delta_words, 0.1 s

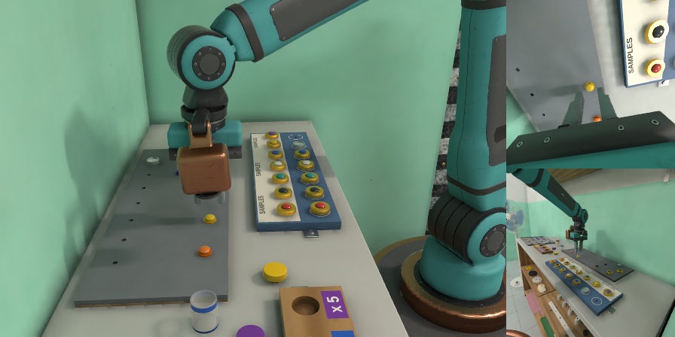R -78 353 664, 0 100 0, 100 0 3, 26. Camera 414, -1 42 91, 100 2 0

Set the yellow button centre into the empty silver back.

R left 1 down 9 near 1 tipaway 0
